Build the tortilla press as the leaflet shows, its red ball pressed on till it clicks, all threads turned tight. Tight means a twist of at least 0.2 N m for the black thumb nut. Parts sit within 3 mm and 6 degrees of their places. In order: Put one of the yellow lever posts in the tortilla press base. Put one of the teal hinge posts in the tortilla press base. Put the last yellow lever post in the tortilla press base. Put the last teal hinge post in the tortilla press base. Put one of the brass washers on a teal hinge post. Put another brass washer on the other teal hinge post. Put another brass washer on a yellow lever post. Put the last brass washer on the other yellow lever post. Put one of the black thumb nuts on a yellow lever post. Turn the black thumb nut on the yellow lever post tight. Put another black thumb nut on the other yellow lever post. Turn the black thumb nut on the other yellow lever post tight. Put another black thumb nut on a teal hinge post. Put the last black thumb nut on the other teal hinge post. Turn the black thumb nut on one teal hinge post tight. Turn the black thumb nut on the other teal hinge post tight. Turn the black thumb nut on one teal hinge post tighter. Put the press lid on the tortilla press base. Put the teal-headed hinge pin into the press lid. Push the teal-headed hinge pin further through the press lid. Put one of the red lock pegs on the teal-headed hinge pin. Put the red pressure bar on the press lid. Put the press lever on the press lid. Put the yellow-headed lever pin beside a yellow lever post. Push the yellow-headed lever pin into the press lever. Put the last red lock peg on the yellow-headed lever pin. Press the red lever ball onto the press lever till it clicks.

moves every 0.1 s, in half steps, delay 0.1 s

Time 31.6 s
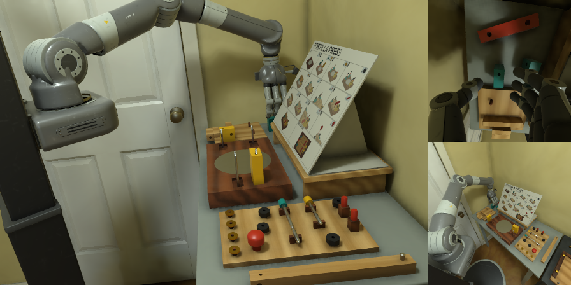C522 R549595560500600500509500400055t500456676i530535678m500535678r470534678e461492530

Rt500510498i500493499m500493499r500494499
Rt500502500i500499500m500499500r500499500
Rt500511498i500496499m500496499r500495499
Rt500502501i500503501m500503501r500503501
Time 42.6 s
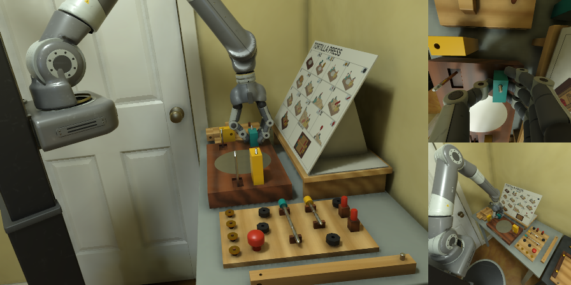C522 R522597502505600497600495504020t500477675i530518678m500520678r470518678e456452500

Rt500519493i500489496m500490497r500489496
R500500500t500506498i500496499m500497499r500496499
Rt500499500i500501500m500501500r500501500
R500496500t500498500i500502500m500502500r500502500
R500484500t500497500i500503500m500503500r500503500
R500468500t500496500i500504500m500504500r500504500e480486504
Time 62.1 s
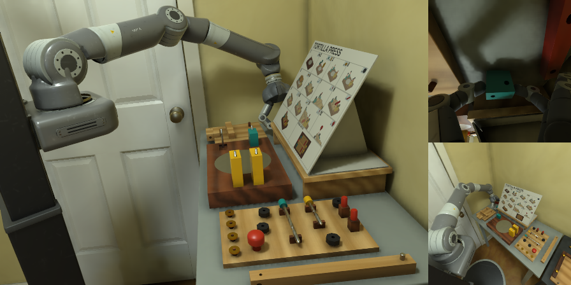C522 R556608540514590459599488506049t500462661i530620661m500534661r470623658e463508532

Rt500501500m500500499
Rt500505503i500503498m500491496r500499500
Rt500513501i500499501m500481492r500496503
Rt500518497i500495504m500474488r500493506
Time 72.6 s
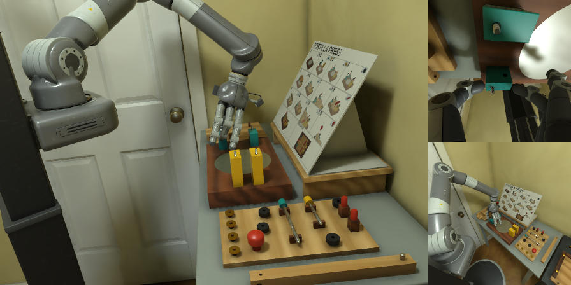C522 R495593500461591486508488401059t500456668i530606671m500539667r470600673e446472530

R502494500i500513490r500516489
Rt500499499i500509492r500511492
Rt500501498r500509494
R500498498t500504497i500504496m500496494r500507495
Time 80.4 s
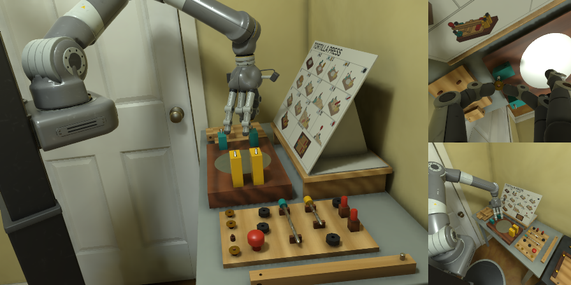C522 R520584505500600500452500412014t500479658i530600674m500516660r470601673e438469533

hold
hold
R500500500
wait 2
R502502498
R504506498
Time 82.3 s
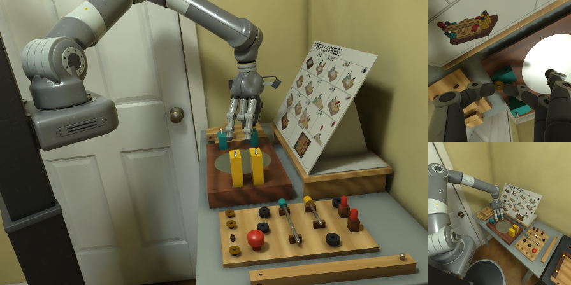C522 R521590504500600500452500412014t500479658i530600674m500516660r470601673e441472534

R500510498
R500508500
R500506500
R500504500
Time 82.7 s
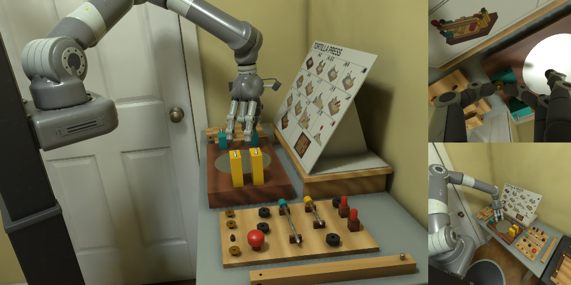C522 R521592504500600500452500412014t500479658i530600674m500516660r470601673e441473534

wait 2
Rr500499500
R500498500t500501500m500498499
R500496500t500499500m500501500r500501500
R500494500t500498500m500502500r500501500
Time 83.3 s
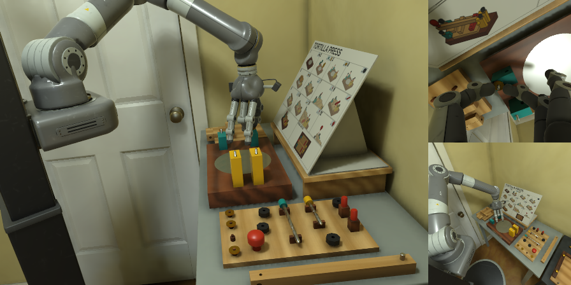C522 R521592504500600500452500412014t500479658i530600674m500516660r470600674e441473534

R500480496t500496500m500504500
R499466488t500493500i500507496m500508500r500506496
R491460459500504500500t500495500i500515491r500514491
R484462427500506500500i500516490r500516489
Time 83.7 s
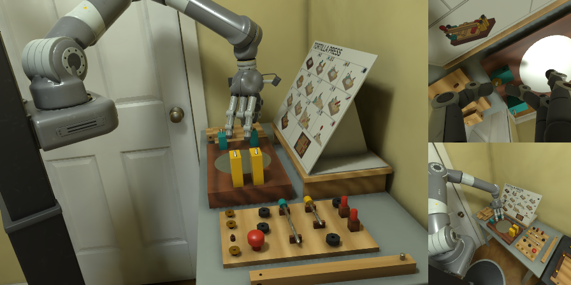C522 R520585500500600500451500413026t500474658i530606671m500523660r470607670e440469532

R480470401500508500500i500516489r500515489
R477476388500508500500i500511491r500511492
R474480382500508500500r500507494
R472482382500508502500i500504496r500504497
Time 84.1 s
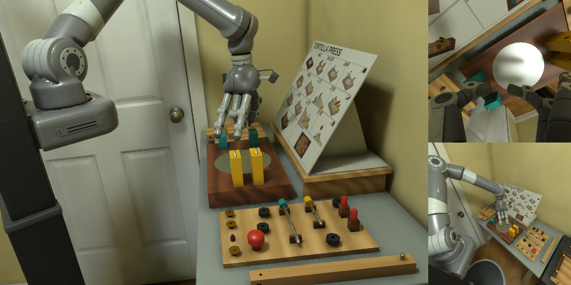C522 R515580476501600500446501416029t500472658i530622659m500524660r470623659e443460523

R472486382500508502500r500502498
R474488382498510500500
R474492382498510500500e538492455
R474496382498508500500r500503497
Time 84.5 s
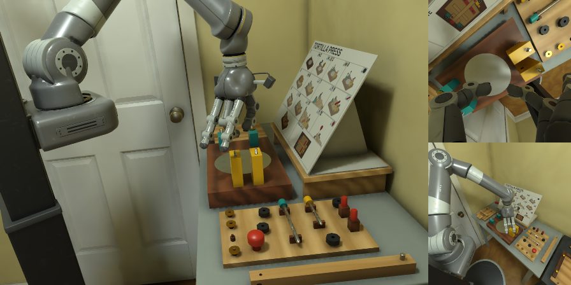C522 R510577454500600500441501419029t500472658i530624657m500525660r470622660e449456514

R474500382498508500500r500503497
R474504382500510500500
R474508384500510500500
R475516390498508500500
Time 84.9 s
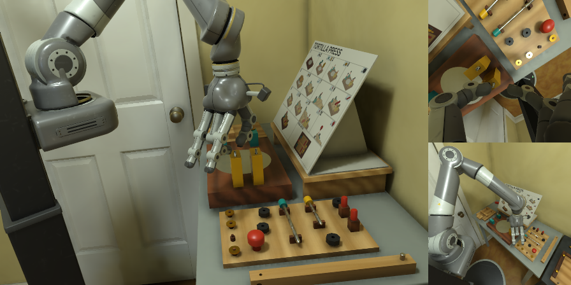C522 R503578424500600501435501424029t500472658i530624657m500525660r470620661e462455496

R478532403498506500500r500503497
R481546419498506500500
R487558441498506500500
R491564461r500503497
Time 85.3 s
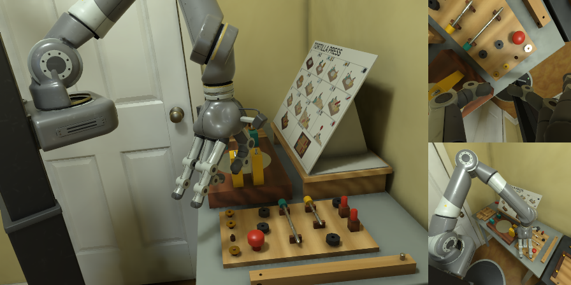C522 R499588406500600501432500427029t500472658i530624657m500525660r470619662e473461482

R494564480
R497560490r500506495
R500552496r500507494
R500542500r500508493
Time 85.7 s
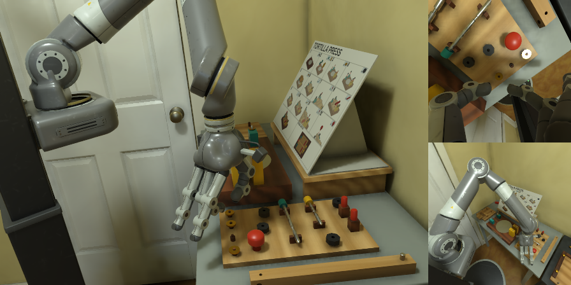C522 R498600403500600500432500427029t500472658i530624657m500525660r470620661e479467477

R500522502r500503497
R500506502
hold
hold
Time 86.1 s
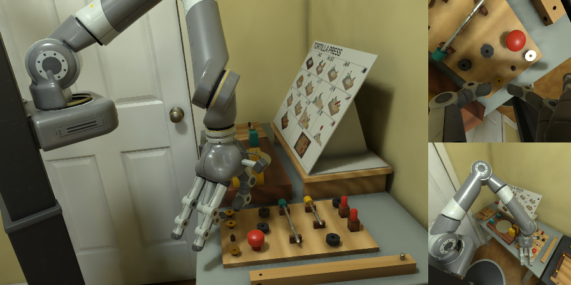C522 R498604403500600500431500427029t500472658i530624657m500525660r470624657e481471476

hold
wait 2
R500512500t500505500m500495500
R500524500
R500530500t500505500m500495500
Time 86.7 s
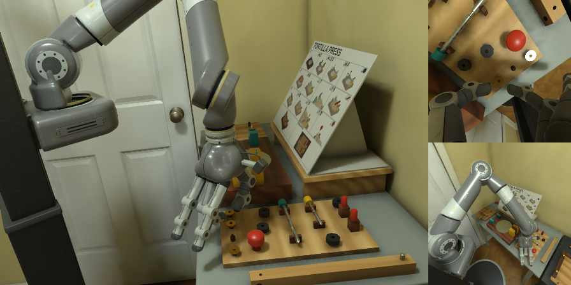C522 R498606403500600500431500427025t500474658i530624657m500523660r470624657e482472476

R500526500t500504500m500495500e512522499
R500516500m500495500
Rt500503500m500495500
Rt500500499m500499500
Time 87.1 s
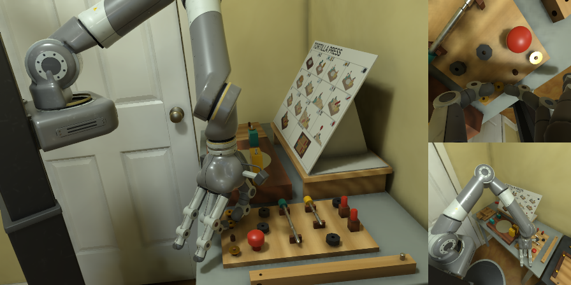C522 R498611403500600500431500427015t500478658i530624657m500517660r470624657e484475475

Rt500501498i500499501m500497498r500499501
Rt500502498i500495505m500495497r500493506
Ri500493506
Rt500503499i500492506m500495498r500492506
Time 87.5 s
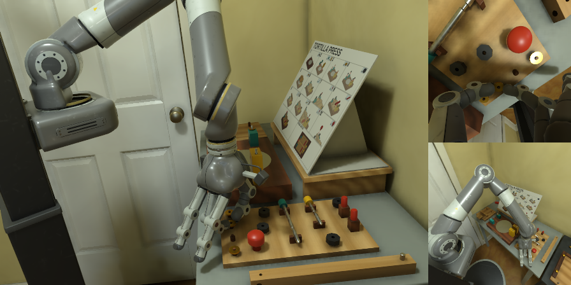C522 R498610403500600500431500427014t500478657i530622659m500516660r470621660e484475475

Ri500492506r500492506
Ri500492506r500492506
Ri500492505r500492505
Ri500492505r500492505
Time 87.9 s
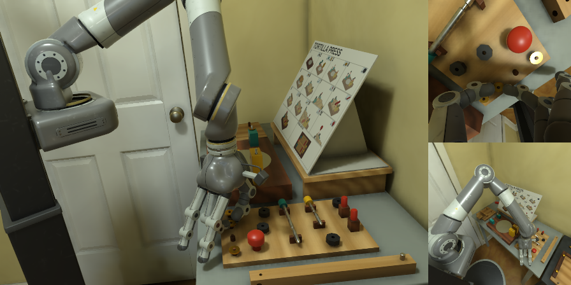C522 R498610403500600500431500427014t500479658i530614666m500516660r470613666e484475475

Ri500493505r500493504
R500496500i500492504r500492504
R500482500
R498464502i500498501
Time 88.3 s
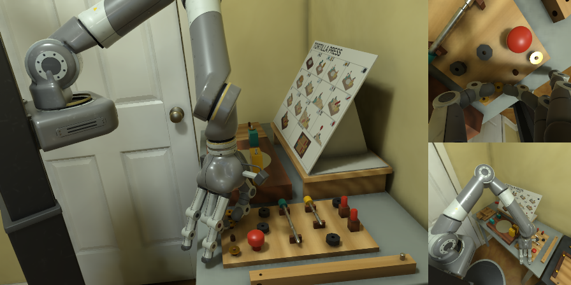C522 R498610403500600500431500427014t500479658i530605672m500516660r470604672e484475475

R493440513500498500500i500499500
R486424527500494500500
R472426552500488500500
R460438578500482502500
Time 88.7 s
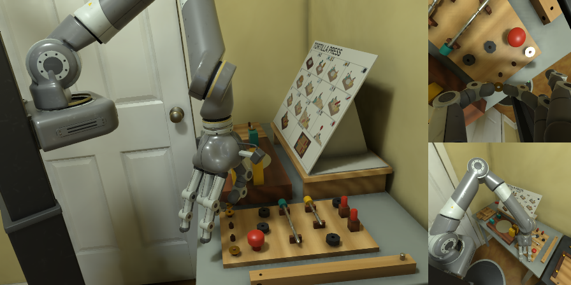C522 R496596407501600499434500425014t500479658i530600673m500516660r470600673e474462483

R460448594500480502500
R464458603500478502500
R475470610502476502500
R489478615502476502500e419472567
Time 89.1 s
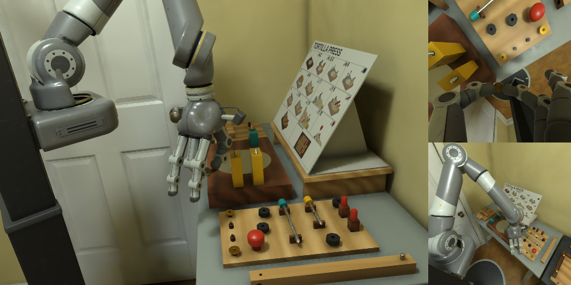C522 R488585428501600499446500416014t500479658i530600673m500516660r470600673e454449497

R504486616500476502500
R514494617500476502500
R518498617502478500500
R520496617502478500500
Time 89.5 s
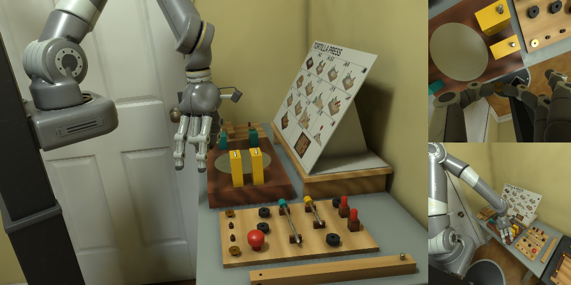C522 R489582454500600499463499407014t500479658i530600673m500516660r470600673e439447511

R518496617502482500500
R516496617502486500500
R514496617502490500500
R512496615502494500500
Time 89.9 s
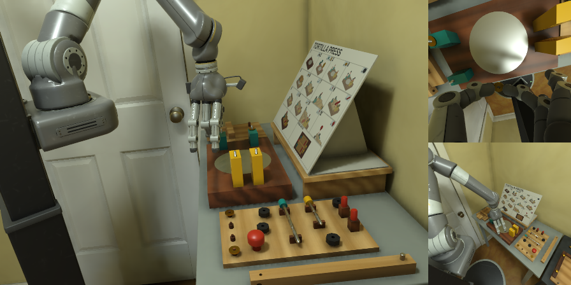C522 R493581480500600500475500403014t500479658i530600673m500516660r470600673e427449521

R511496605
R508498592502498500500
R505512558
R502526526
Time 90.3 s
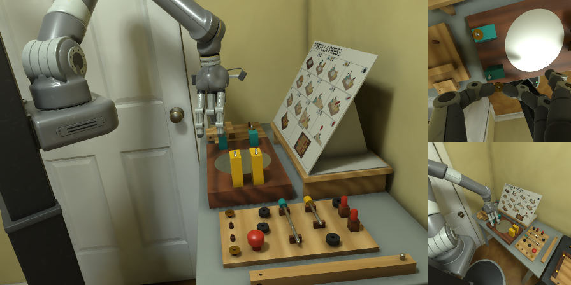C522 R495581502500600500477500403014t500479658i530600673m500516660r470600673e420453528

R502520506
hold
R500500496500500500500
hold
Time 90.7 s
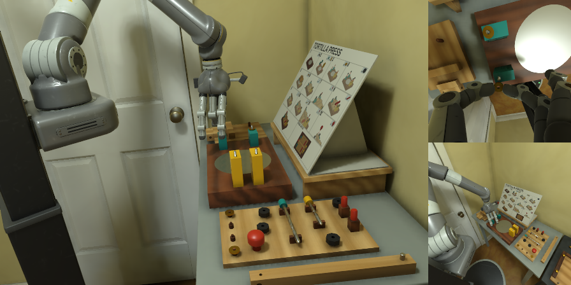C522 R495585504500600500477500403014t500479658i530600673m500516660r470600673e421455529

R500500500
hold
hold
hold
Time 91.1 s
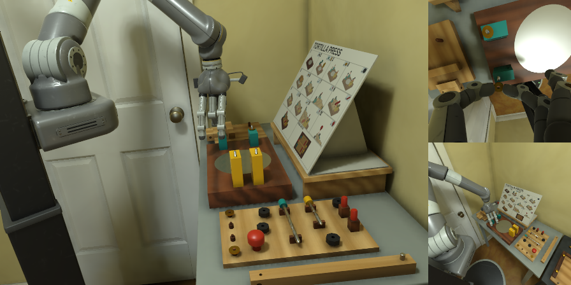C522 R495585504500600500477500403014t500479658i530600673m500516660r470600673e421455529

hold
R502502500
R504506500
R506508498
R506510498
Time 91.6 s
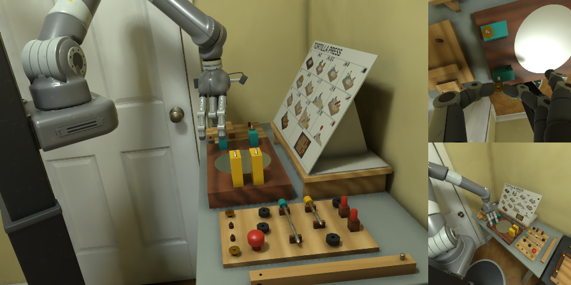C522 R496585504500600500477500403014t500479658i530600673m500516660r470600673e422455529

R506510500
R504508502
R502508500
R500508500
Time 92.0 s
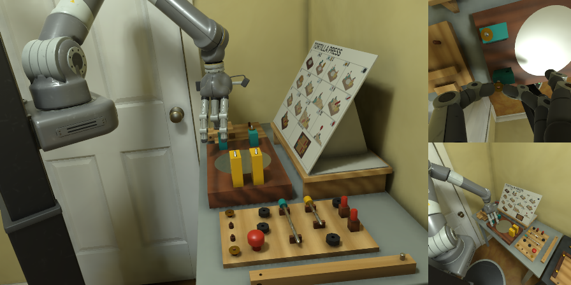C522 R497588503500600500477500403014t500479658i530600673m500516660r470600673e424457530

R500506500
R500506500
R500506500
R500506500
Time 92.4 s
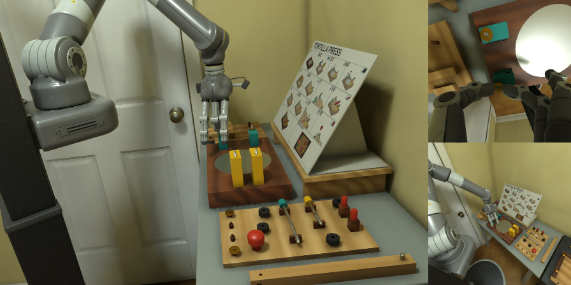C522 R497589503500600500477500403014t500479658i530600673m500516660r470600673e425458530

R500508500
R500508500
R500508500
R500508500
